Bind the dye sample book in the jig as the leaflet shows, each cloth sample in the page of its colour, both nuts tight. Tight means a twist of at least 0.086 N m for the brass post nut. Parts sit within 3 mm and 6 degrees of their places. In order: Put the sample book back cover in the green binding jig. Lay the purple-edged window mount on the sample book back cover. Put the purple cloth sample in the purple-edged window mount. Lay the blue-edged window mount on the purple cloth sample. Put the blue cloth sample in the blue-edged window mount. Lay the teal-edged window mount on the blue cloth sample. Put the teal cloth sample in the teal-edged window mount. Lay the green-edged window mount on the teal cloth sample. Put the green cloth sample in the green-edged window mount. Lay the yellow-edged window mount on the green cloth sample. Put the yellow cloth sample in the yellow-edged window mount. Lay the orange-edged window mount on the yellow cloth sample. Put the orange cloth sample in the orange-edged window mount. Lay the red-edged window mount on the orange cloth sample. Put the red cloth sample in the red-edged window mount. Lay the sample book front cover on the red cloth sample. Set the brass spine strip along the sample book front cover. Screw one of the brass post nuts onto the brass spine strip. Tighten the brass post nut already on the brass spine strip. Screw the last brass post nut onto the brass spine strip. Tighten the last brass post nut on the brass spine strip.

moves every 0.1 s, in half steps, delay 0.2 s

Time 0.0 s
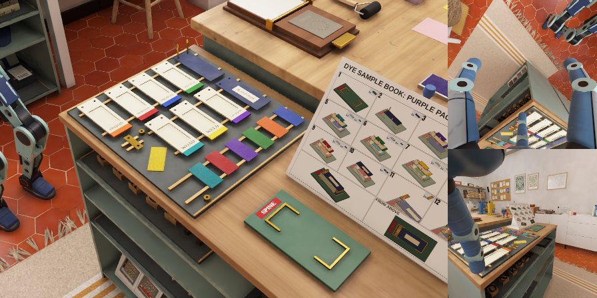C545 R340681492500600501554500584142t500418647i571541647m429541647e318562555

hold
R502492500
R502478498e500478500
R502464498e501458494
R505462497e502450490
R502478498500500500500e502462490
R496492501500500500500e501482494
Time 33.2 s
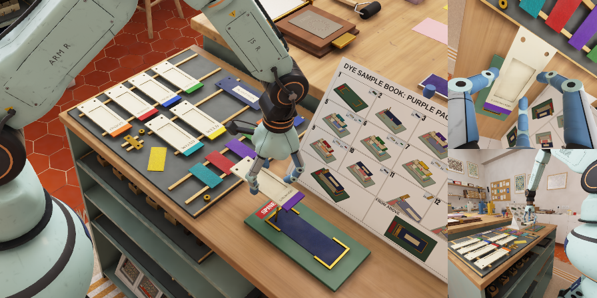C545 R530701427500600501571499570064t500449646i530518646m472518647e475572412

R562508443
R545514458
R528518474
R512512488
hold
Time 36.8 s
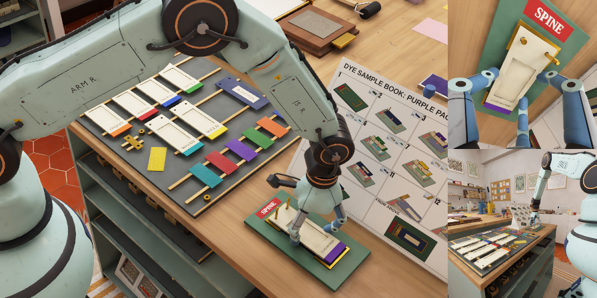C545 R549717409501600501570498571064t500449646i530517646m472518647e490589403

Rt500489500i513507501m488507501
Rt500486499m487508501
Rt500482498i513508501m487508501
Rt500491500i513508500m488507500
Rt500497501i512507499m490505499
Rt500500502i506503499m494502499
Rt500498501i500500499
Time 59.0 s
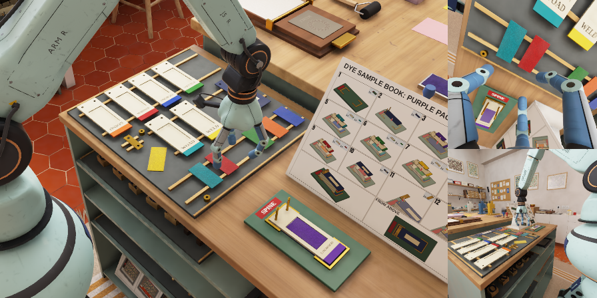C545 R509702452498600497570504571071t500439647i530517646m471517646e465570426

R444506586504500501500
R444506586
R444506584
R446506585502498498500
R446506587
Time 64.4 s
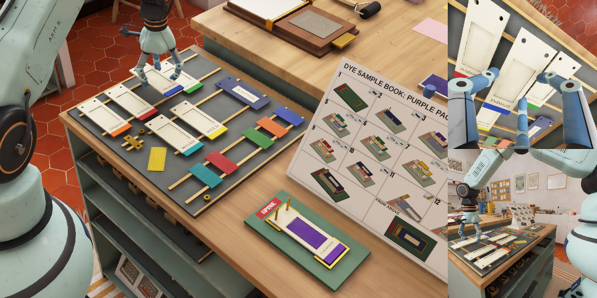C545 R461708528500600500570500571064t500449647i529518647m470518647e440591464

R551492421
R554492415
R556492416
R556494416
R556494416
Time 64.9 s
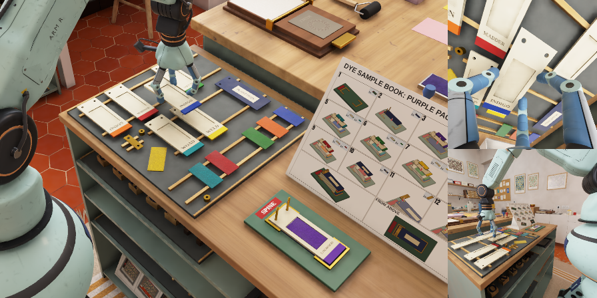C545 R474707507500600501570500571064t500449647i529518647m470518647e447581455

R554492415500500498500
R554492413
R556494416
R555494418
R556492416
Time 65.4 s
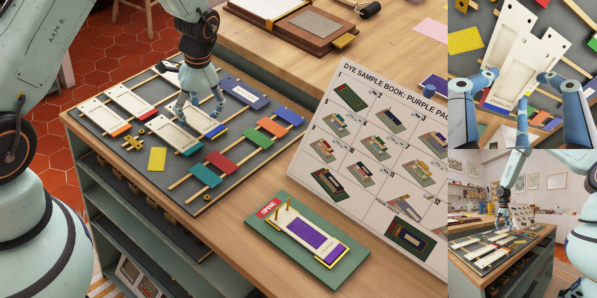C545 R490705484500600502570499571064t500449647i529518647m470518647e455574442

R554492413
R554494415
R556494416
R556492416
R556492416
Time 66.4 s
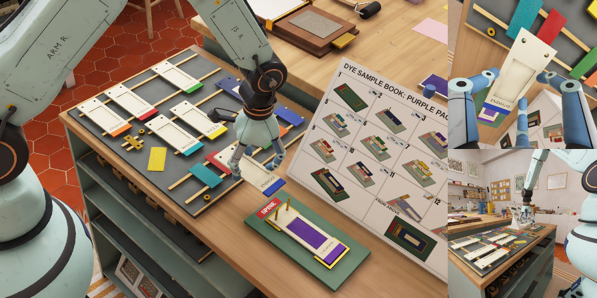C545 R521701437500600502570499571064t500449647i529518647m470518647e470570418

R572500430
R573502432
R568504438
R559508444
R545512460
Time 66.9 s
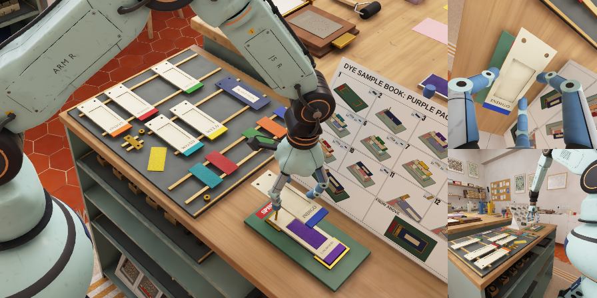C545 R540701417501600502570498572064t500449647i529518647m470518647e479575407

R528516476
R512512490
hold
hold
hold
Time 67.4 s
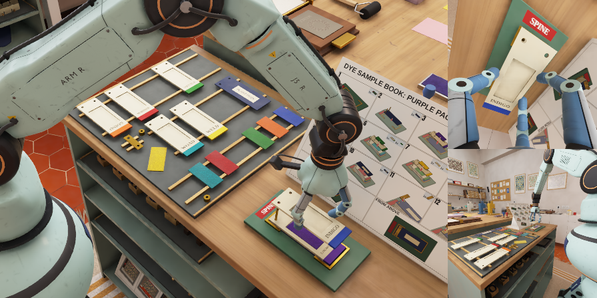C545 R549704409501600502570498571064t500449647i529518647m470518647e485581402

R500506500
R498512500
R498512500
R500510500
R502506500
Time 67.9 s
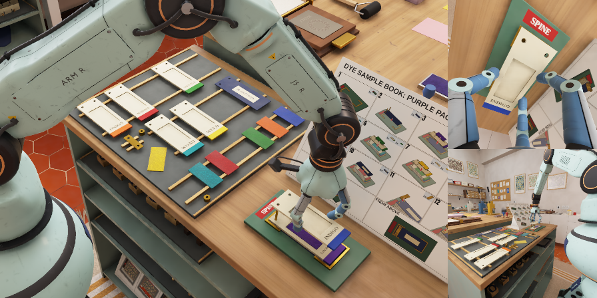C545 R549706409501600502570498571064t500449647i529518647m470518647e486582402

hold
R502502500
R500502502
hold
R498500502
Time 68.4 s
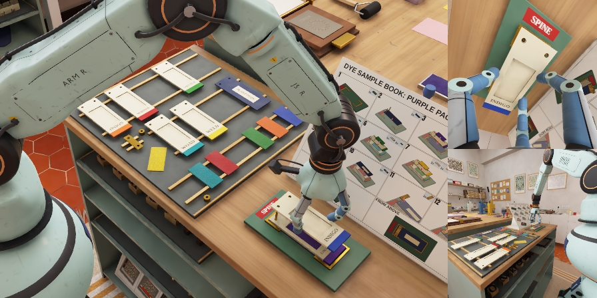C545 R549707410501600502570498571064t500449647i529518647m470518647e486583402

R498500500
R498502498
R500502498
hold
hold
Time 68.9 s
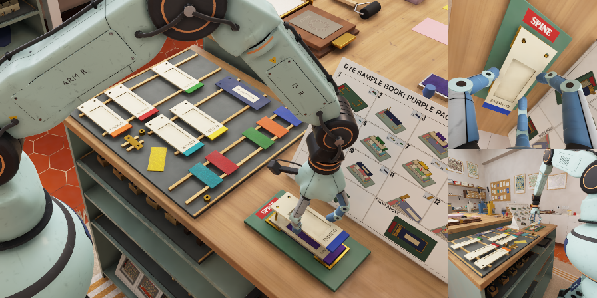C545 R548707410501600502570498571064t500449647i529518647m470518647e486583403

R500512500500498500500
R502522502500496500500
R502526502
R500528500
R500528500
R500526500
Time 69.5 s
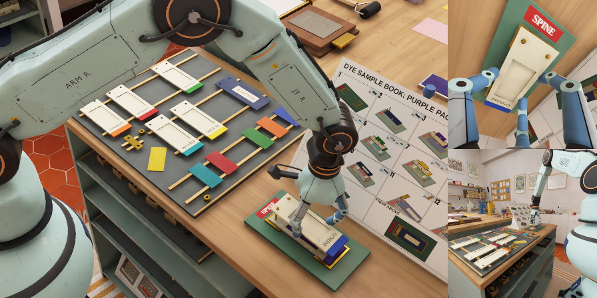C545 R549711410501600502569498573064t500449647i529518647m470518647e488586403

R500516500
R500508500
hold
hold
hold
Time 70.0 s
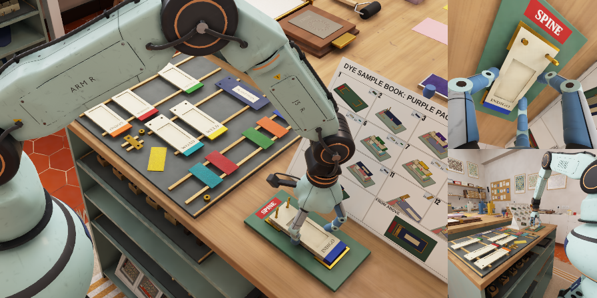C545 R549717410501600502569498573064t500449647i529518647m470518647e490589403

Rt500489500i513507501m487507501
Rt500486499i513508501
Rt500483498i513508501m487508501
Rt500491500i512507500m489507500
Rt500497501i509505498m492505498
Rt500499502i505502498m496502499
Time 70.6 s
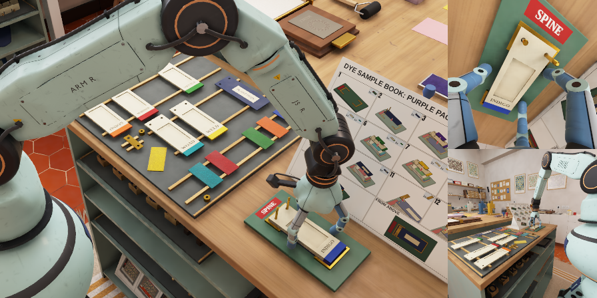C545 R549717410501600502569498573094t500433645i542526649m457525648e490589403

Rt500498501
Rt500496501
Rt500495500i500499500
Rt500495500
Rt500494499
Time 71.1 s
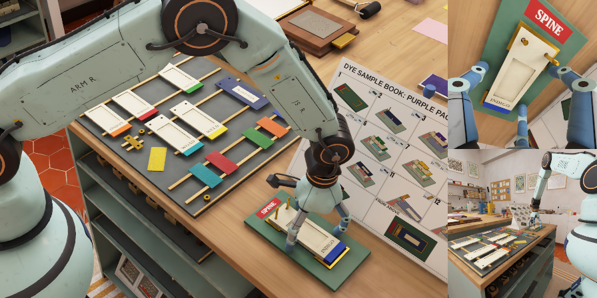C545 R549717410501600502569498573107t500428648i549529647m451528647e490589403

Rt500494499
R500498500t500506500i495497500m504497500
R500486500t500521500i490494500m510494500
R498470500i490494500
R498452500t500514499i490494500m510494500
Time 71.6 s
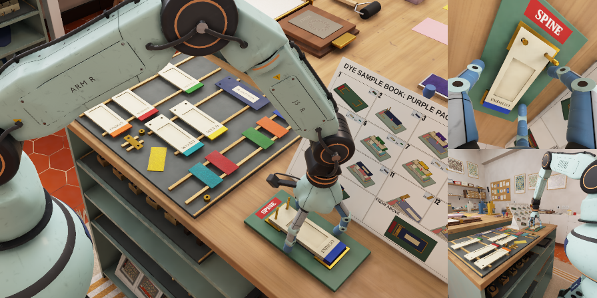C545 R549716410501600502569498573104t500427647i546527647m453527647e490589403

R498442502t500509500i489494500m511494500
R488450510t500508500i489494500m511494500
R476464525t500509500i495497500m505497500
R457476544t500511500i496498500m504498500
R440484558t500512500
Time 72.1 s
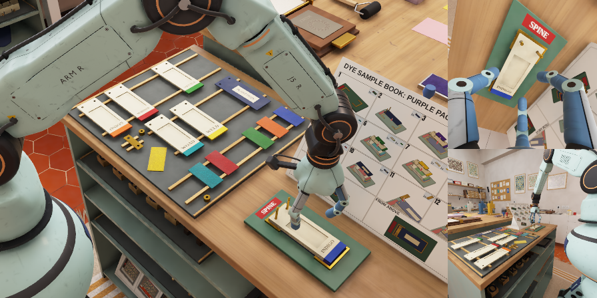C545 R547704411501600502569498573064t500449647i530517647m469518647e485581403

R431492566t500512500
R426498572t500502499i497498499m504498499
R424500573t500504498i493496497m508495497
R424500573t500502499i499499499m502499499
R433500568t500506500i496498499m503498499
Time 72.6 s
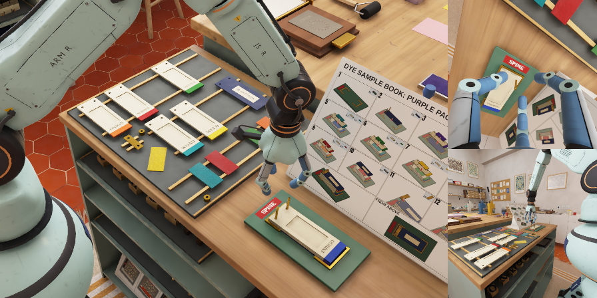C545 R529701429501600502569498573050t500463646i526515646m473515647e475572411

R443500566502500500500t500508499i494496498m506497498
R458502562t500507499
R474502561t500499501i506503502m494503502
R494502564
R510504564
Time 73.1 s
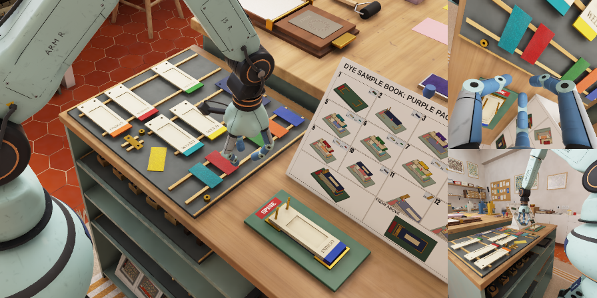C545 R514701447502600502569497573032t500472645i519511644m481511644e467568421

R528506567i503502501
R543506573m499501500
R556506580
R562508582
R562508582500502498500
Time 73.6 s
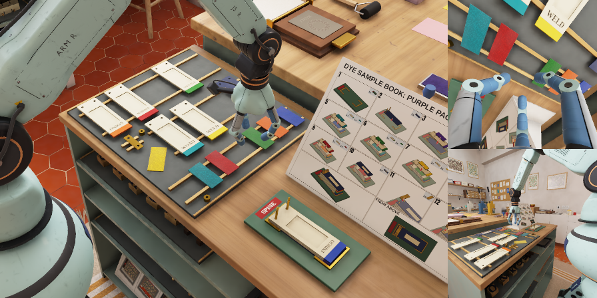C545 R521702466501600502569498573047t500468647i527516647m472516647e469576430

R562506584
R562508584
R562510584
R559514578
R552520567
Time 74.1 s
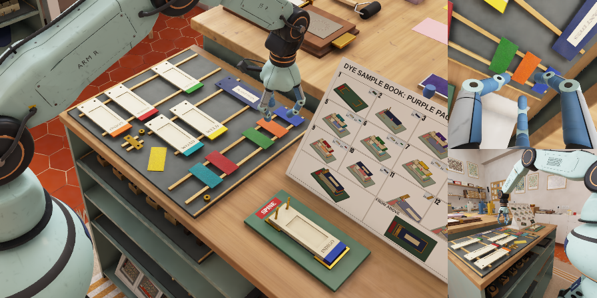C545 R538704490501600501569498572047t500468647i527516647m472516647e477596441

R535526546
R518526525
R510516512
hold
hold
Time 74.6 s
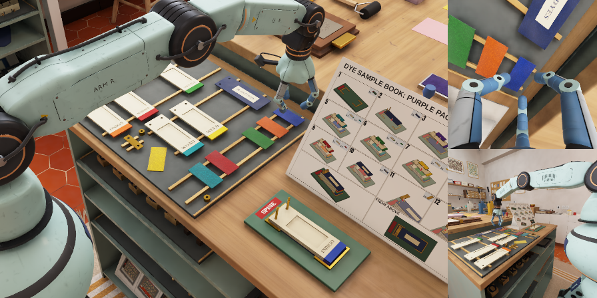C545 R548710502502600501569498572047t500468647i527516647m472516647e482625447

hold
R502510498
R505520497500502498500
R504524499
R502522500
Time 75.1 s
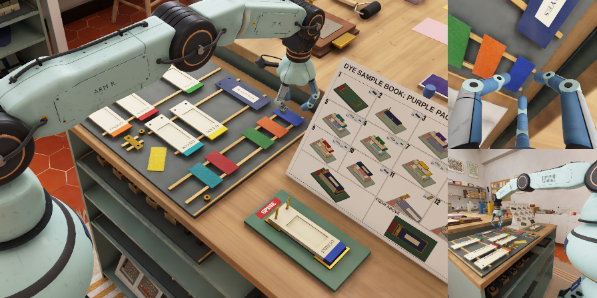C545 R548712502502600502569497572047t500468647i527516647m472516647e482628447

R500520500
R500514500
hold
hold
Rt500505500i495498500m505497500
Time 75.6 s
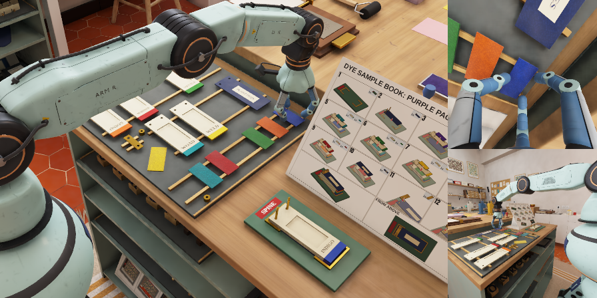C545 R549716502503600502570497571047t500468646i527516647m472516647e482632447

Rt500510500
Rt500504500i495497500
Rt500505500i495496500m500499500
Rt500501500i498498499m501498499
Rt500504499i495496497m506496498
Rt500508497i491493495m510493496
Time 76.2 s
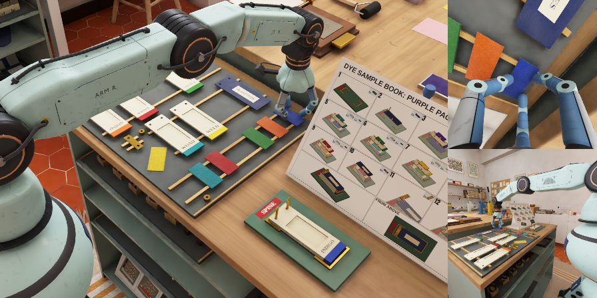C545 R549716502503600502570497571038t500474647i523515648m476515647e482632447

Ri490492496m510493496
hold
hold
hold
hold
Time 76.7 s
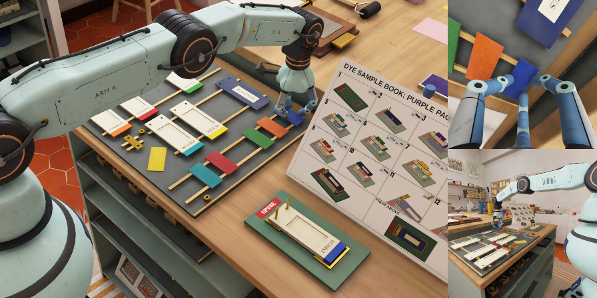C545 R549716502503600502570497571033t500474647i519514646m481514646e482632447

R500502500
R500490500
R498474498
R488462486
R475462468
R458468447
R442478430500500502500
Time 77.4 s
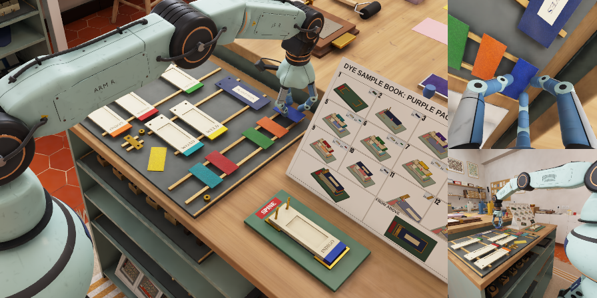C545 R548712501503600502570497571031t500474647i518514646m482514645e482623447

R433484421
R430488416
R430488416
R430490418497500504500
R432490419
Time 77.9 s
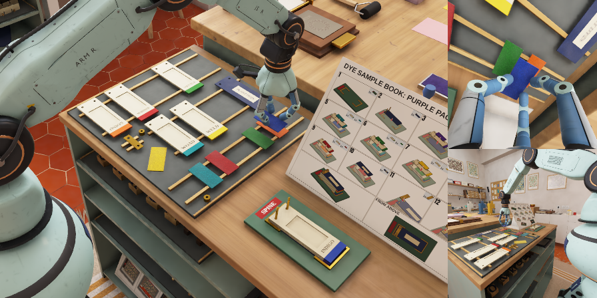C545 R532705483503600503570496571031t500474647i517513646m482513645e475591438

R434490419
R443490426
R454492432
R472494435
R489496438
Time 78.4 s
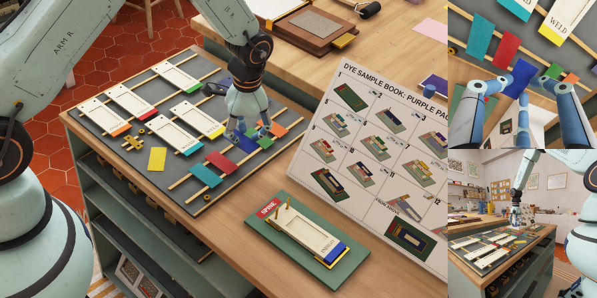C545 R514702461502600502570497571031t500474647i517513646m482513645e466572428

R510498437498500502500
R526498437
R546498436498500502500
R561498433
R572500430
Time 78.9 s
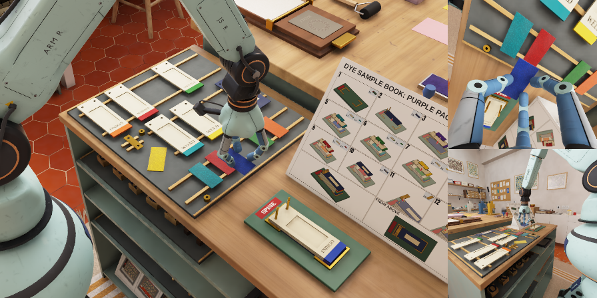C545 R513701443502600502570498571031t500474647i517513646m482513645e466568420

R576502427
R576502427498500500500
R574502426
R567504433498500500500
R560512442
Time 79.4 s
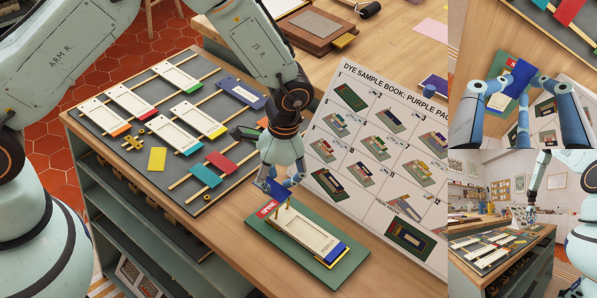C545 R532701423500600501570499571031t500474647i517513646m482513645e476573410

R547526455498500500500
R535536467
R521540479
R509538491
R502522498
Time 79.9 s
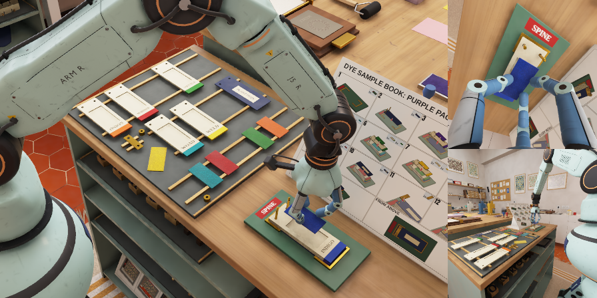C545 R547706409500600500570500572031t500474647i517513646m482513645e486582403

R500508500
hold
hold
R502506502497498508500
R503512505492498513500
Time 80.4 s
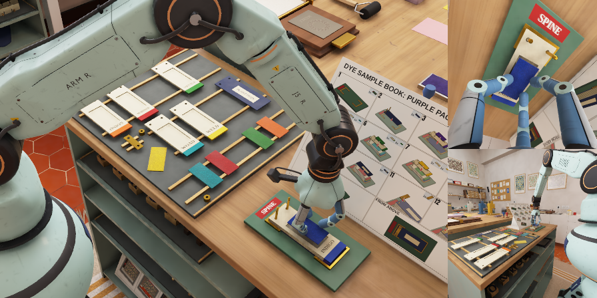C545 R548712408500600500570500572031t500474647i517513646m482513645e488586402

R504514503
R500510500
R498506500
R500502500
hold
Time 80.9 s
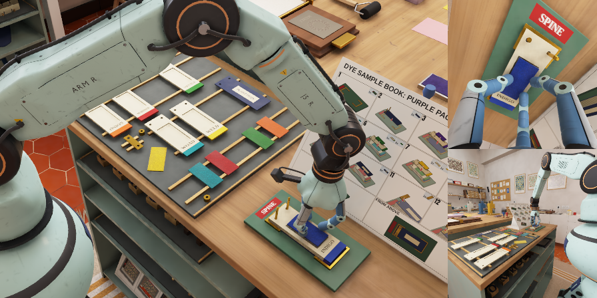C545 R548714408494600497569507572031t500474647i517513646m482513645e491590404

hold
hold
R502500500
hold
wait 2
R500500498
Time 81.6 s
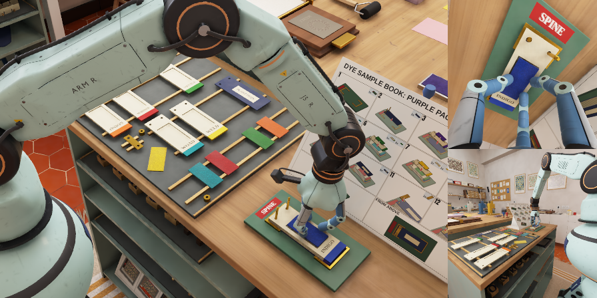C545 R549714408494600497569506572031t500474647i517513646m482513645e491590404

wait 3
Rt500494500i502501499m498501499
Rt500492501
hold
Rt500492502i504501501m496502501
Rt500492501i505501501m494502501
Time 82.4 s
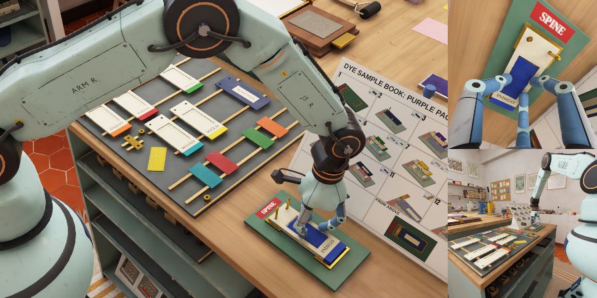C545 R549714408494600497569506572035t500469647i518513645m482513644e491590404

Rt500492501i506501502m494501502
Rt500492500i505501501m494501501
Rt500492500i505502500m494502501
Rt500492500i505501500m494502501
Rt500492500i505502501m494502501
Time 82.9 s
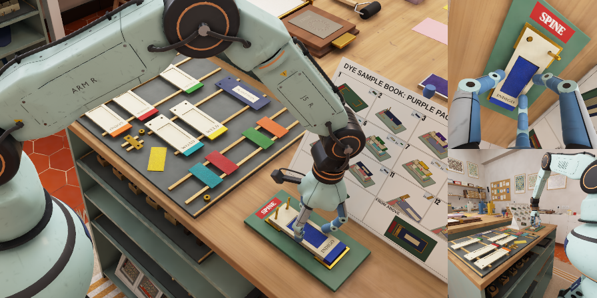C545 R549714408494600497569506572051t500457649i524515646m475515646e491590404

Rt500493500m494502501
Rt500494499i501501500
R500500500t500491498i501502500m496502502
R500488500m497503502
R500474500i500501500m499502502
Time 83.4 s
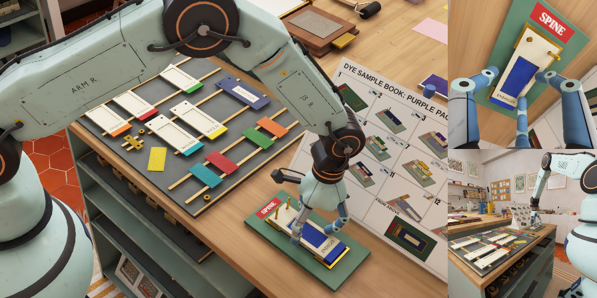C545 R549714408495600497569506572066t500445649i529516647m470517646e491590404

R500458502i500499500m502500500
R495450505m503498499
R485458516
R471470530m502499499
R454480548500500500500
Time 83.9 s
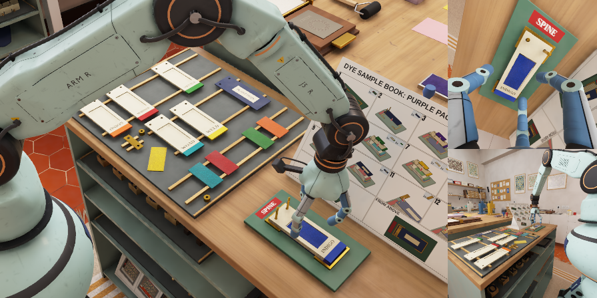C545 R548706408495600497569506572072t500438647i530517647m469518648e487585403

R440488563
R433496568502500498500
R430500572
R430502572
R430504572502500500500
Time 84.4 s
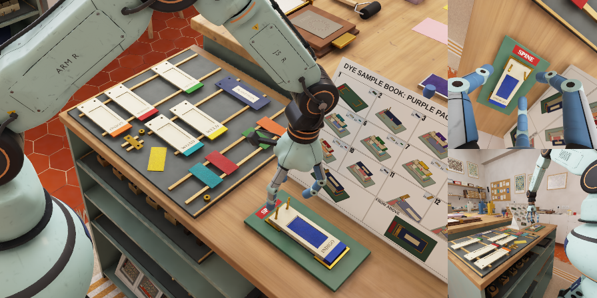C545 R535701422496600497569505572071t500438647i530517647m470517647e479576410

R430504572
R430506574502502498500
R430508574
R430508572
R430508572502500500500
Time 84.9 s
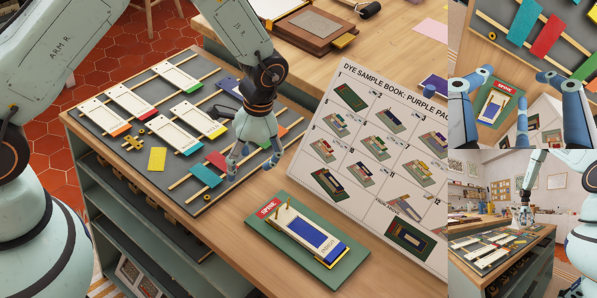C545 R516702443497600498570503572071t500438647i530517647m471517647e469571421

R430508574
R430508572502500498500
R430508570
R430508572
R430510572502500500500
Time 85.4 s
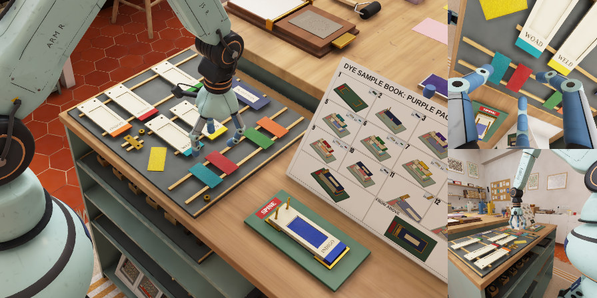C545 R497704463499600498570502571071t500438647i530517647m471517647e460570432

R437516565
R445520556502500498500
R464526539
R481526521
R493516509
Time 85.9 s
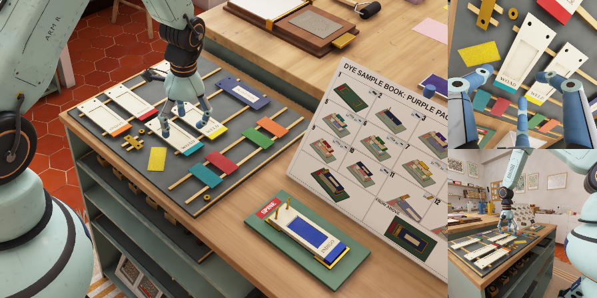C545 R479708481500600499570501571071t500438647i530517647m471517647e452572443

hold
hold
R500500498
R500502500
R498510500
R498518500
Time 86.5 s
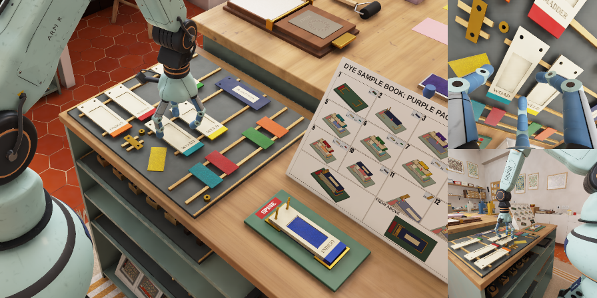C545 R476712484500600500570500571071t500438647i530517647m471517647e451575446

R498522500
R500522500
R500518500
R500512500
R500506500
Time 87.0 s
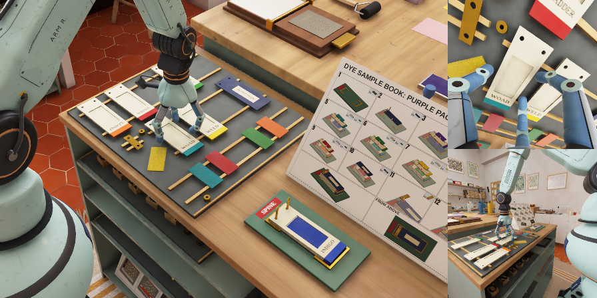C545 R476716484500600499570500571071t500438647i530517647m471517647e452578448

hold
hold
Rt500511500
hold
hold
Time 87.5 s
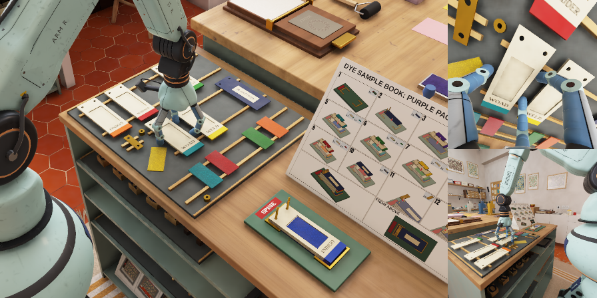C545 R476718484500600500570500571070t500439647i530517647m471517647e453579449

Rt500507499i499500500m500499500
Rt500510499i499499500m500498500
Rt500511499i498497500m500497500
Rt500512499i499495500m500495500
Ri499493499m500493499
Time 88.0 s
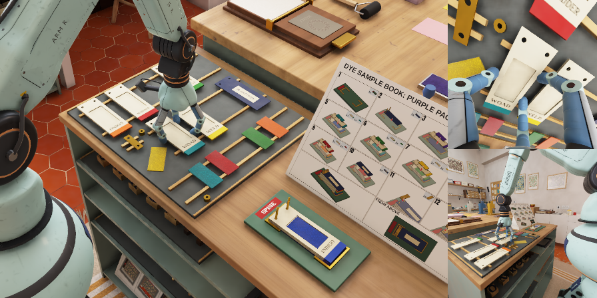C545 R476718484500600500570500571065t500449646i529519647m470519647e453579449

Ri499491498m501492498
hold
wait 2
R500494500
R500486500
R500474500
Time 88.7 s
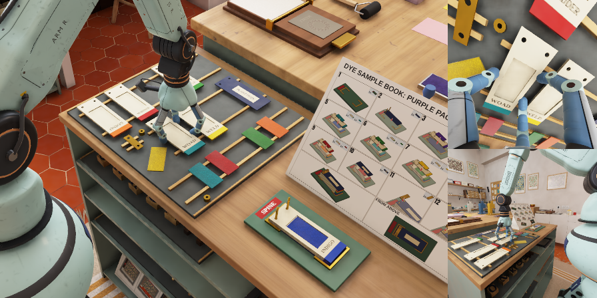C545 R476718484500600500570500571064t500449646i529518646m470518646e453579449

R500466500
R500464500
R500470498
R500482500
hold
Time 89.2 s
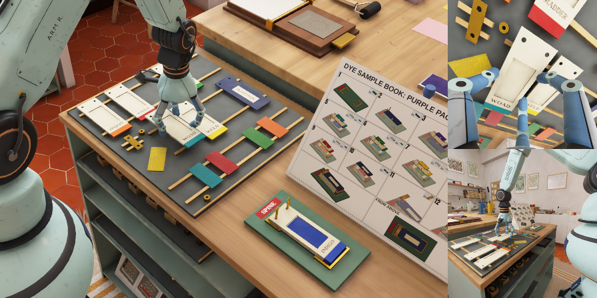C545 R476711484500600500570500571064t500449646i529518646m470518646e451574445

hold
hold
R514498486
R529494470
R546492454
